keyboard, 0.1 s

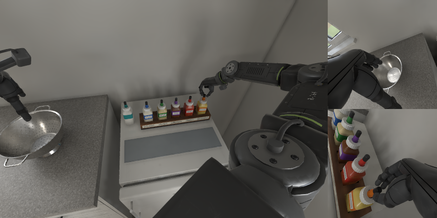R 217 512 583, 0 100 0, -77 0 64, 14, tips 12 25 104, 21 50 105, 5 53 105, -9 36 48, -18 35 43. L -329 242 239, 0 100 0, 67 0 -75, 81, tips 13 10 103, 18 -89 104, 3 -90 105, -11 -90 102, -24 -88 86. Base. Head -42 47. Camera 690, 0 73 68, 100 0 0

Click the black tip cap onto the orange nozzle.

R> d7 r1 s5 z20 ring 0 -2 2
